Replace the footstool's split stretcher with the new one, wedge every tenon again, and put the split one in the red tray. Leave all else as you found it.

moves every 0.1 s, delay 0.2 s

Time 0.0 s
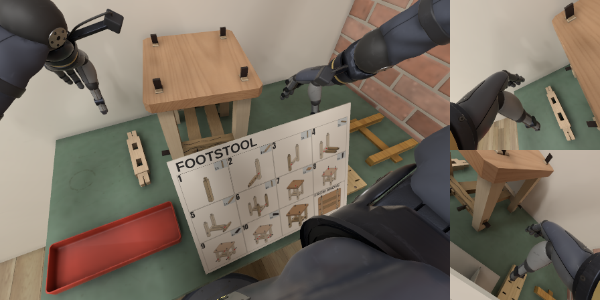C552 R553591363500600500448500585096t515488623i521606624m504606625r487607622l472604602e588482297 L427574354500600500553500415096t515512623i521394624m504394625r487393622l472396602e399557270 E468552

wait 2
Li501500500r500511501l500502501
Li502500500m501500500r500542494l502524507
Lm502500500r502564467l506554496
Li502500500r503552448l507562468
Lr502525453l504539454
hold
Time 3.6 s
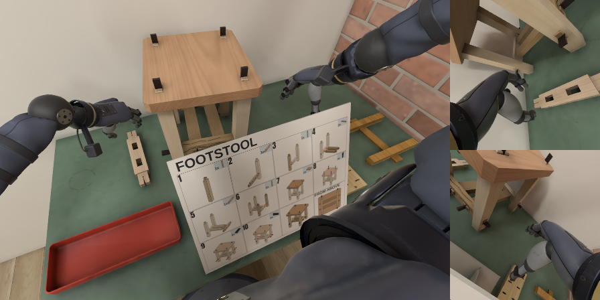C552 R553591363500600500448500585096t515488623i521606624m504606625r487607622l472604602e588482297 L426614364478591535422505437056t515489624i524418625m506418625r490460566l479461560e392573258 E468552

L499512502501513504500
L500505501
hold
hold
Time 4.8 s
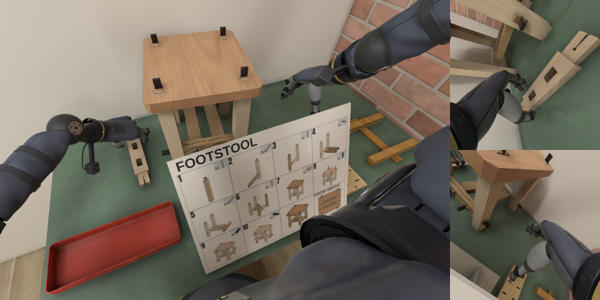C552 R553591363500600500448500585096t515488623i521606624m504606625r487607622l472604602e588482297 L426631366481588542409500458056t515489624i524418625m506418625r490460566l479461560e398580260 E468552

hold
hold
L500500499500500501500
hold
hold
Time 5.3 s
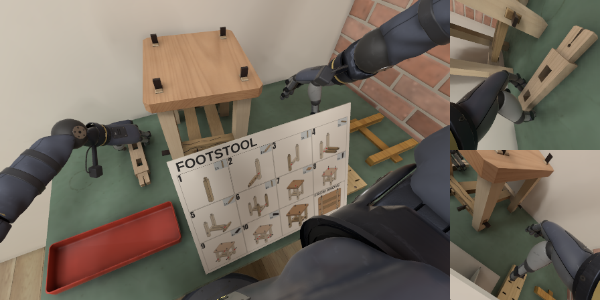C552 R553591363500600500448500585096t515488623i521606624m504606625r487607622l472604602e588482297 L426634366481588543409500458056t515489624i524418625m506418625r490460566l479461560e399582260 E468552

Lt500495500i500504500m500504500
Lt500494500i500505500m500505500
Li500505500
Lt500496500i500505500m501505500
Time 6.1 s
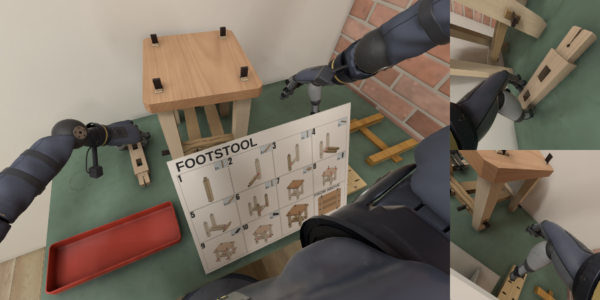C552 R553591363500600500448500585096t515488623i521606624m504606625r487607622l472604602e588482297 L426634365480588542409500458042t515482624i524425625m507425625r490460566l479461560e399582260 E468552

Lt501481496i499508498m500508497r500500498l500500498
Lt503469491i498514497m499514495r500500497
Lt503466489i498516496m499516494l501500497
Lt503466489i498518496m499517494r500500497
Lm499518494r500500497l501499498
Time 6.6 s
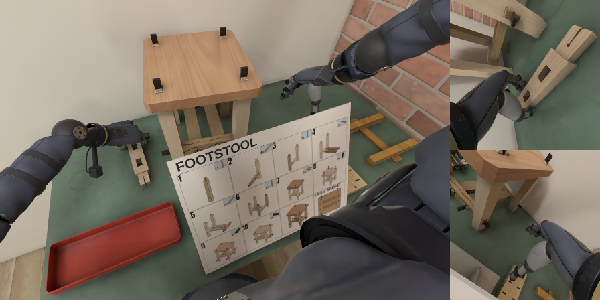C552 R553591363500600500448500585096t515488623i521606624m504606625r487607622l472604602e588482297 L426634365480588542409499458037t515479624i524427625m507428625r490460564l478461558e399582260 E468552

Ll501500498
Lt503465488r500500497l500500498
L500498500
L500490500m500517494r500499497l500500498
L500481500
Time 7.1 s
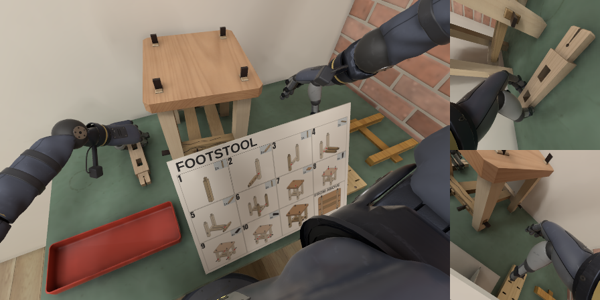C552 R553591363500600500448500585096t515488623i521606624m504606625r487607622l472604602e588482297 L426634365480588542409499458036t515479624i523428625m506429625r490460560l479460555e399582260 E468552

L500476500r500499498l500499498
L500475500
L500475500
L500477500r500499499l500499499
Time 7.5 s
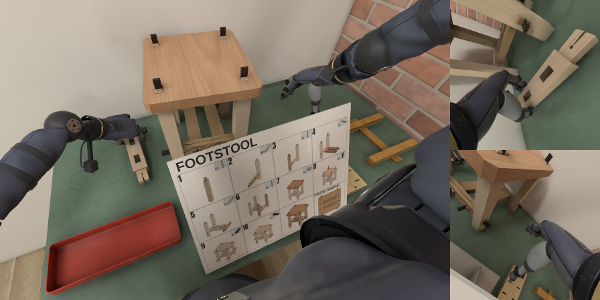C552 R553591363500600500448500585096t515488623i521606624m504606625r487607622l472604602e588482297 L426626365480588543409500458036t515479624i523428625m506428625r490459558l478460552e397579260 E468552

L500486500
hold
Lr499499499
hold
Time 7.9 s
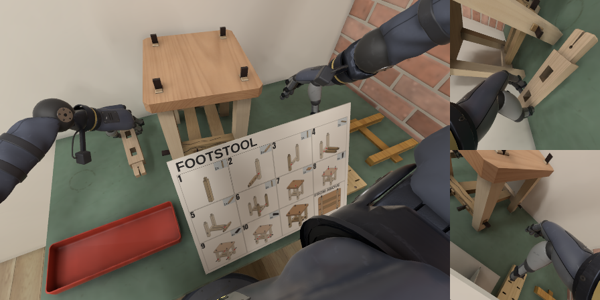C552 R553591363500600500448500585096t515488623i521606624m504606625r487607622l472604602e588482297 L426619365480588543409499458036t515479624i523428625m506428625r490458557l478459551e395575261 E468552

hold
R500497499 L500497499
R500493499e500493500 L500493499e499492500
R500488500e502489501 L500488500e499486500
R500484500e503485501 L500483500e500482500
R500481500e500481500 L500480499e500481500
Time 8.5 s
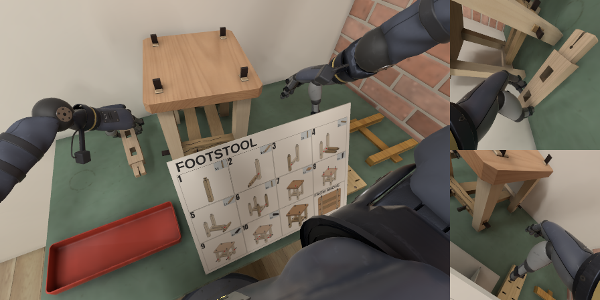C552 R553590363500600500448500585096t515488623i521606624m504606625r487607622l472604602e588481297 L426619365480588543409500458036t515479624i523428625m506428625r490458556l478458551e395575260 E468552

R500476500e496476499 L500476500e499478500
R500474499e493474498 L500474500e499477500
R500475499e495475498 L500475499e499478500
R500478499e499478500 L500478499e500479500
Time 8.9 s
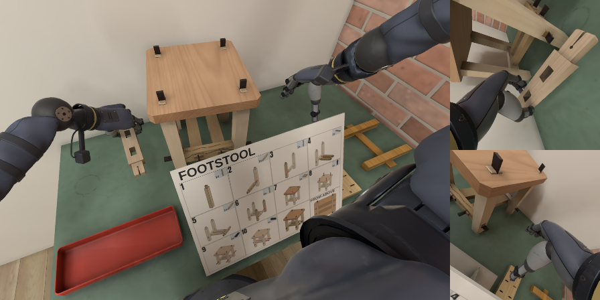C552 R553590363500600500448500585096t515488623i521606624m504606625r487607622l472604602e587481297 L426618365480588543409500458036t515479624i523428625m506428625r490458556l478458551e395574260 E468552

R500479500e501479501 L500479500e500479500
R501479500e501480501 L500479500e500478500
R500479500e500479500 L500478500e500478500
R500479500e501480500 L500479500e500479500
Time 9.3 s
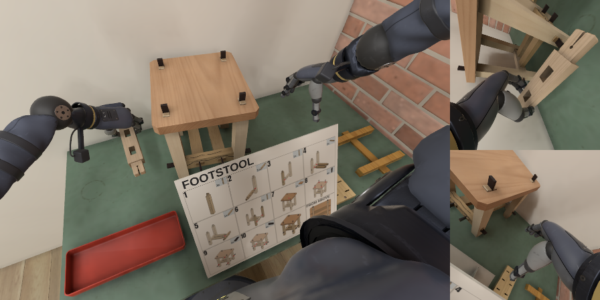C552 R553589363500600500448500585096t515488623i521606624m504606625r487607622l472604602e586480296 L426617365480588543409499458036t515479624i523428625m506428625r490458556l478458551e395574261 E468552

R500479500e500479500 L500479500e500479500
R500479500e500480500 L500479500e500480500
R500480500e500480500 L500480500e500480500
R500481500e501481501 L500481499e500481500
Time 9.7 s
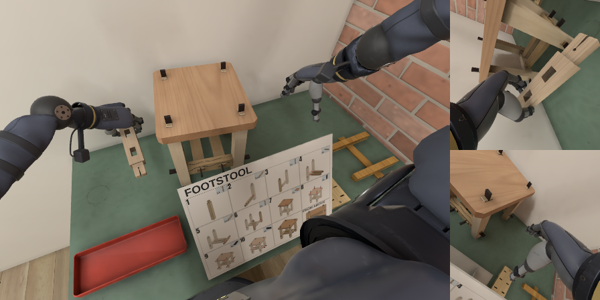C552 R553589363500600500448500585096t515488623i521606624m504606625r487607622l472604602e586480296 L426617366480588543409500458036t515479624i523428625m506428625r490458556l478458551e395574261 E468552

R500480499e500479500 L500479499e500479500
R500479499e501479500 L500479499e500479500
R500479499e501479500 L500478500e500479500
R500479500e500479500 L500478500e500479500
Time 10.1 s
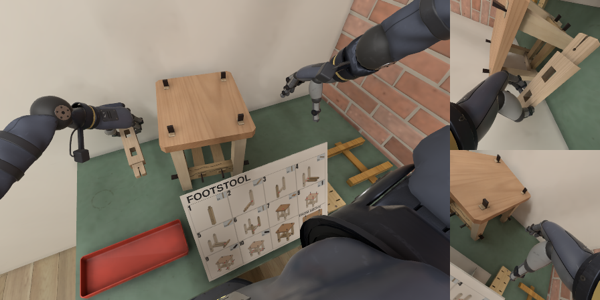C552 R553589363500600500448500585096t515488623i521606624m504606625r487607622l472604602e586480296 L426618365480588543409499458036t515479624i523428625m506428625r490458556l478458551e395574261 E468552

R500479500e499479500 L501478500e500479500
R500479500e500479500 L500479500e500479500
R500480500e501480500 L500480500e500479500
R500479500e500480500 L500479499e500480500
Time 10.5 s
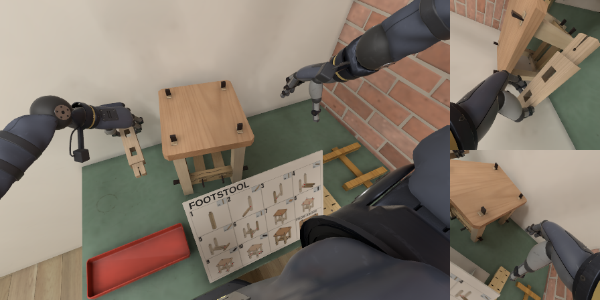C552 R553589363500600500448500585096t515488623i521606624m504606625r487607622l472604602e586480296 L426617365480588543409500458036t515479624i523428625m506428625r490458556l478458551e395574261 E468552

R500479500e500480500 L500479499e500480500
R500480499e501480500 L500480500e500479500
R500480499e501480500 L500480500e500479500
R500481500e502481501 L500480500e500480500
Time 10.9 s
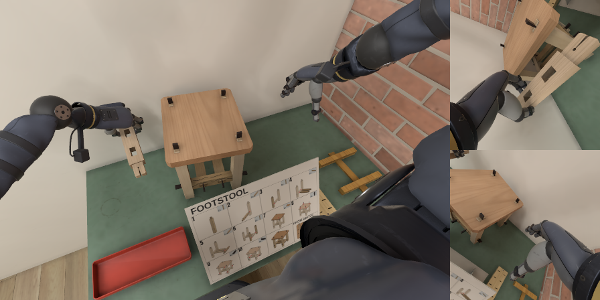C552 R553589363500600500448500585096t515488623i521606624m504606625r487607622l472604602e586480296 L426617365480588543409500458036t515479624i523428625m506428625r490458556l478458551e395574261 E468552

R500484500e505484502 L500483499e500482499
R500488500e507488503 L500488499e501485499
R501492500e504492502 L500493500t502465488r500499500e501491500
R500497500 Le501497500
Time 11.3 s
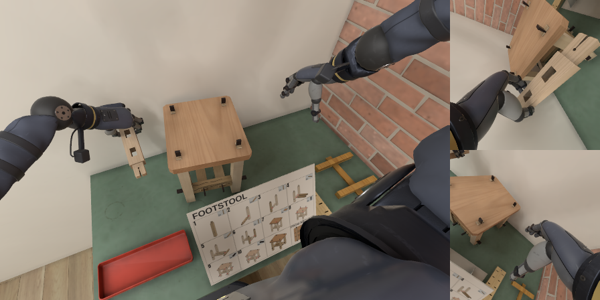C552 R553590363500600500448500585096t515488623i521606624m504606625r487607622l472604602e587481297 L426618365480588543409500458036t515479624i523428625m506428625r490458556l478458551e395574261 E468552

hold
hold
hold
L500498499
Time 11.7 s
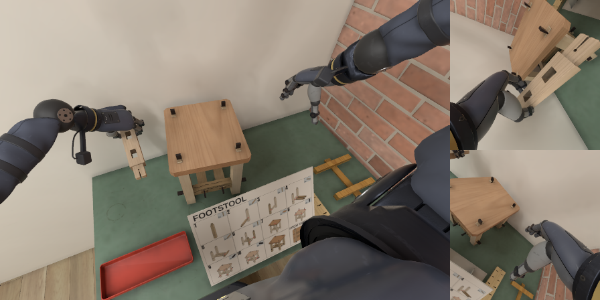C552 R553591363500600500448500585096t515488623i521606624m504606625r487607622l472604602e588482297 L426620365480588543409500458036t514479624i523428625m506428625r490457556l478458551e395575260 E468552

B500500502
B500500513
B500500531
L498500499 B500500549
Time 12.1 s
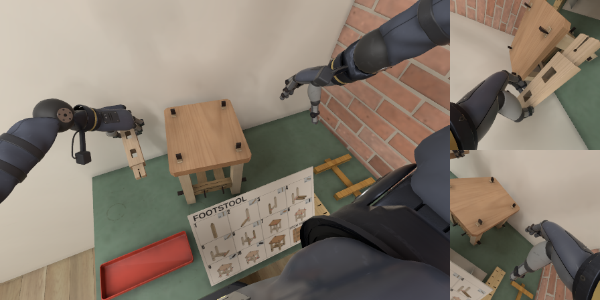C552 R553591363500600500448500585096t515488623i521606624m504606625r487607622l472604602e588482298 L426619365480588543409500458036t514479624i523428625m506428625r490457556l478458551e395575260 E468552

R496499499 L496500498 B500500559
L496500498500500499500 B500500562
R498499499 B500500558
B500500547
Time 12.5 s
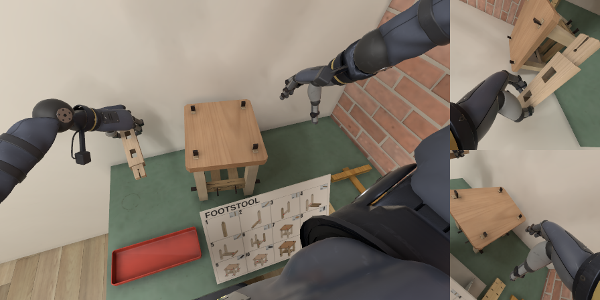C552 R553591363500600500447500585096t515488623i521606624m504606625r487607622l472604602e588482297 L425619365480588542409499458036t514479624i523428625m506428625r490457556l478458551e395575260 E468552

L503498500 B500500529
R504500500 L504498501
R504500500
hold
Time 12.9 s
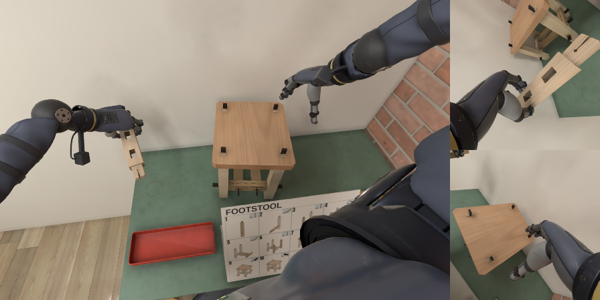C552 R553591363500600500448500585096t515488623i521606624m504606625r487607622l472604602e589482298 L425619365481588543409500458036t514479624i523428625m506428625r490457556l478458551e396575260 E468552

hold
hold
hold
hold
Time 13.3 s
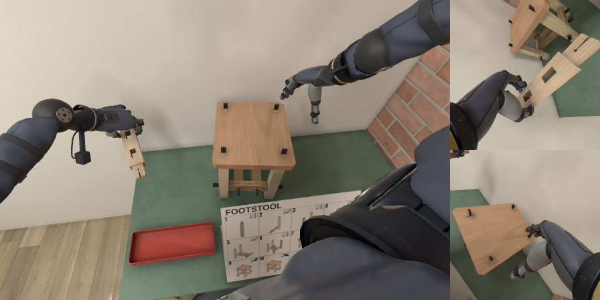C552 R553591363500600500448500585096t515488623i521606624m504606625r487607622l472604602e588482297 L425619365480588543409500458036t514479624i523428625m506428625r490457556l478458551e395575260 E468552

L501499500
hold
hold
hold
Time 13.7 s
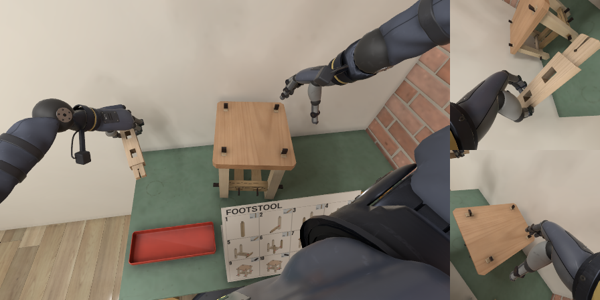C552 R553591363500600500448500585096t515488623i521606624m504606625r487607622l472604602e588482297 L426619365480588543409500458036t514479624i523428625m506428625r490457556l478458551e395575260 E468552

Rr500497501
Ri501500500m501500500r500476499l501488505
Ri502500500m502500500r501442481l505457504
Rr502439455l507437481 Lt504465488
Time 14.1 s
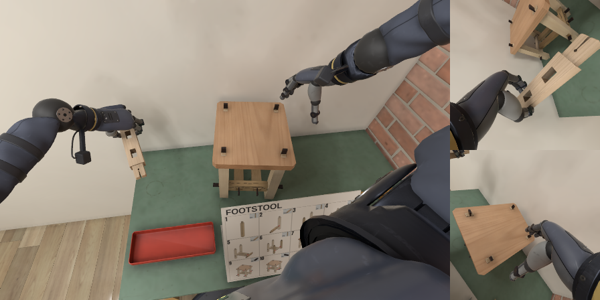C552 R553591363500600500448500585096t515488623i521606624m504606625r487605622l472604602e588482297 L426619365480588543409500458036t514479624i523428625m506428625r490457556l478458551e395575261 E468552

Ri502500500r502461450l505449456
Rl503476457
Rr501499488
Rl500501491
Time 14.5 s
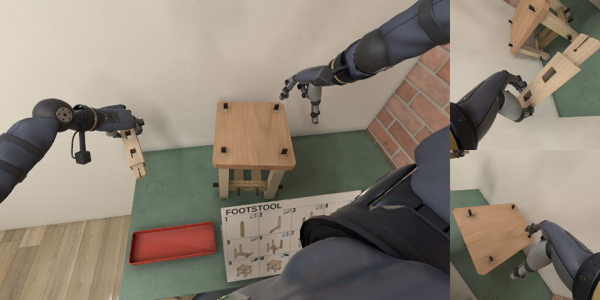C552 R553591363500600500448500585096t515488623i523605624m506606625r489540576l478538576e588482297 L426619365480588543409500458036t514479624i523428625m506428625r490457556l478458551e395575260 E468552

Rr501500498l500501497 L503495497501499499500
Rr500500498l500501497 L512481489505494497500
Rr500501496 L521468480510490494500
L525462476512489493500
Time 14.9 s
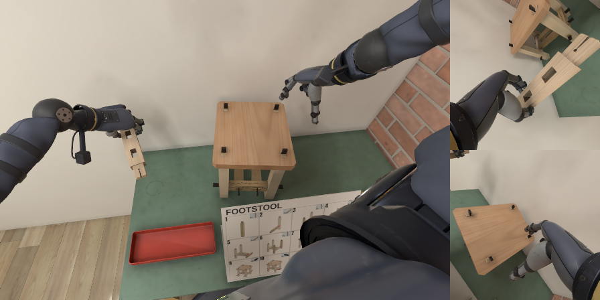C552 R553591363500600500448500585096t515488623i524605624m506606625r490540570l478538561e588482297 L426619365480588543409501458036t514479624i523428625m506428625r490457556l478458551e395575260 E468552

Rr500500498 L526462475511489492500
L526463477511488492500
L527465478511488493500
L527471479511489493500
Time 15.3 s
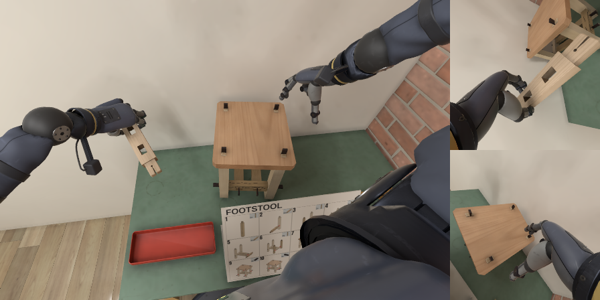C552 R553591363500600500447500585096t515488623i524605624m506606625r490540566l478539559e588482298 L436604357481582553418516445036t514479624i523428625m506428625r490457556l478458551e387576250 E468552

L527480479511489493500
L529494479512488493500
L530507479512488493500
L529516480512488493500
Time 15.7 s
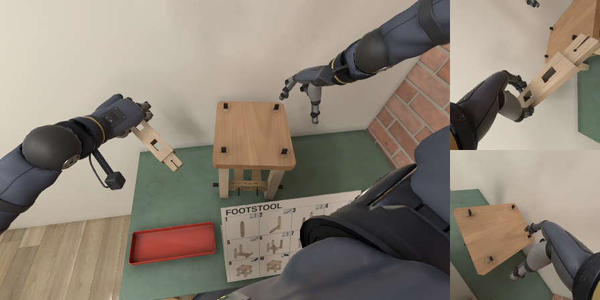C552 R553591363500600500448500585096t515488623i524605624m506606625r490540566l478539559e588482297 L447591347479575563430534437036t514479624i523428625m506428625r490457556l478458551e389585245 E468552

L526520481512488493500
L516525483512488493500
L503531485512488493500
L488537488512488494500
